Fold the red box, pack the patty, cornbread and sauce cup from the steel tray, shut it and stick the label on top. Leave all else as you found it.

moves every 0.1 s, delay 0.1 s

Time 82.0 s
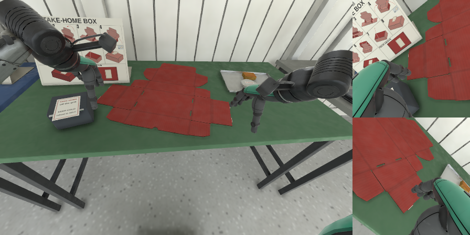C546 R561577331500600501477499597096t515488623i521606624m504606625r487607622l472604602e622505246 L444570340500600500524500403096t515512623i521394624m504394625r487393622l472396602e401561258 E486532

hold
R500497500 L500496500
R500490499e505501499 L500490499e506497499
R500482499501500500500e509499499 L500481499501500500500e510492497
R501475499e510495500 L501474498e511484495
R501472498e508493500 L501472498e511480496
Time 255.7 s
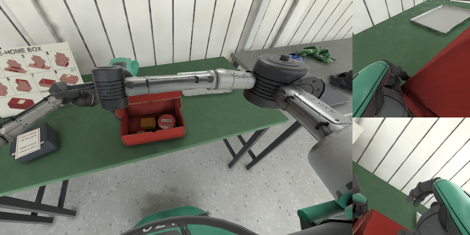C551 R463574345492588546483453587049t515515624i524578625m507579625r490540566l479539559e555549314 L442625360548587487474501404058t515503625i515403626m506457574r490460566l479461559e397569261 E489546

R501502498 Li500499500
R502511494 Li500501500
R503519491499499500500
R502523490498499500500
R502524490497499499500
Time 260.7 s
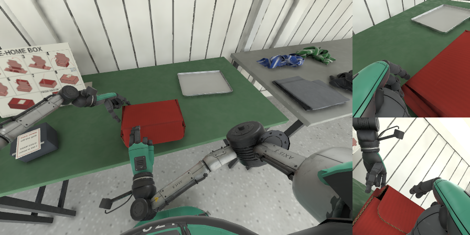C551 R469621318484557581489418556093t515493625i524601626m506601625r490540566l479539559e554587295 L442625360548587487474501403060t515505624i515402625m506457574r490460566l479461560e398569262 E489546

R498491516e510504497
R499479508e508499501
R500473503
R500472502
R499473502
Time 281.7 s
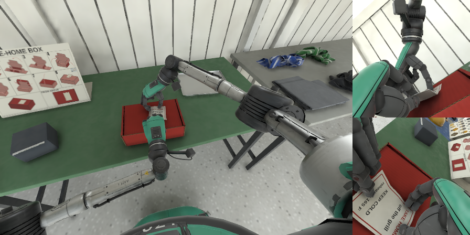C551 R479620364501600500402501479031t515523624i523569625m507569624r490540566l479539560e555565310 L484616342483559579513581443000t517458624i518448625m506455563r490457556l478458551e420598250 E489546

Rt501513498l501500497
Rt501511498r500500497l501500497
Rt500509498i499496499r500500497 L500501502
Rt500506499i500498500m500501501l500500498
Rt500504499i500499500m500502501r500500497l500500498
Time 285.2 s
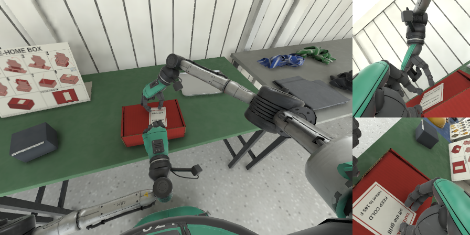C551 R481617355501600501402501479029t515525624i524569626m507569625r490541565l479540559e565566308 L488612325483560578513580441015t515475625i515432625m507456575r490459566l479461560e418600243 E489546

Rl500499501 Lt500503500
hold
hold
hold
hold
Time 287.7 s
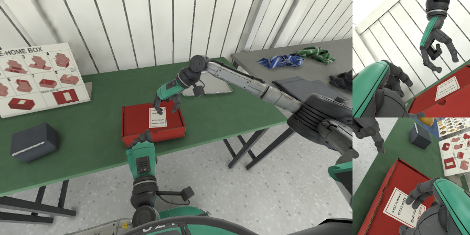C551 R500607348497600501400497498039t515520624i524574625m507574625r490541566l478539560e590565300 L480608310484561577513579440033t515487625i515420625m507456575r490459566l479461560e408597233 E489546

R536490515500513502500t500495500i500505500m500505500
R537491514500513501500t500497500i500502500m500502500
R537491513500514501500t500494500i500505500m500505500
R536491514500514502500t501498500i500502500m500502500
R536491514500513502500t501493500i500507500m500507500
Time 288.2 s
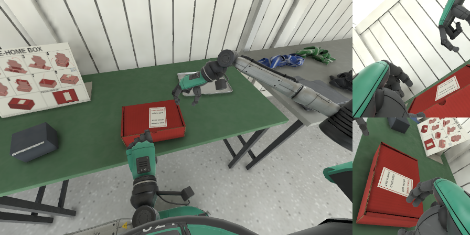C551 R519602355494600502403493522051t515514624i524580625m507580625r490541566l478539560e603561292 L480608310484561577513579440033t515487625i515420625m507456575r490459566l479461560e408597233 E489546

R535491514500512502500
R529493512500511501500t500495500
R522495508500508501500e511491492
R512497505500505500500
R504498502500502500500
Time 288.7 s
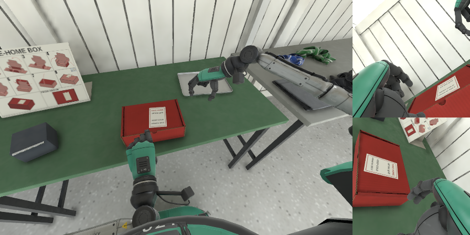C551 R532598361492600504408491538062t515508624i524585625m507585625r490541566l478539560e610557287 L480608310484561577513579440033t515487625i515420625m507456575r490459566l479461560e408597233 E489546

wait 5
R500500500 L500500499
hold
L500499499
hold
hold
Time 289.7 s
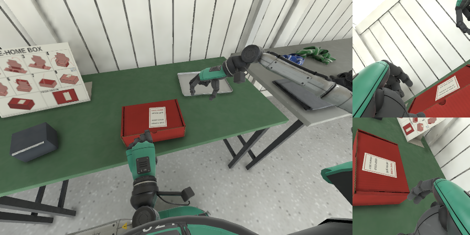C551 R532598361492600503408491538062t515508624i524585625m507585625r490541566l478539560e610557287 L480608309484561577513579440033t515487625i515420625m507456575r490459566l479461560e409597233 E489546

hold
hold
hold
hold
hold
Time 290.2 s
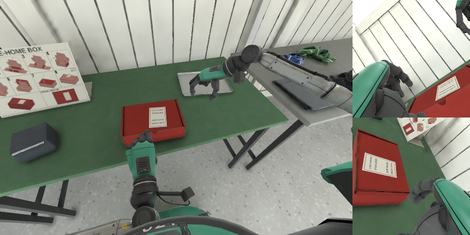C551 R532598361492600503408491538062t515508624i524585625m507585625r490541566l478539560e610557287 L480608309484561577513579440033t515487625i515420625m507456575r490459566l479461560e409597233 E489546

hold
hold
hold
hold
hold
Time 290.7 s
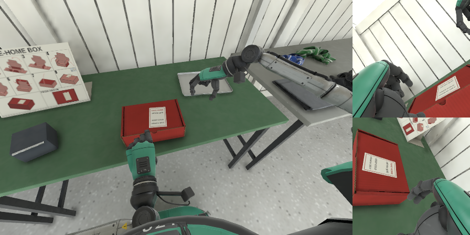C551 R532598361492600503408491538062t515508624i524585625m507585625r490541566l478539560e610557287 L480608309484561577513579440033t515487625i515420625m507456575r490459566l479461560e409597233 E489546

done
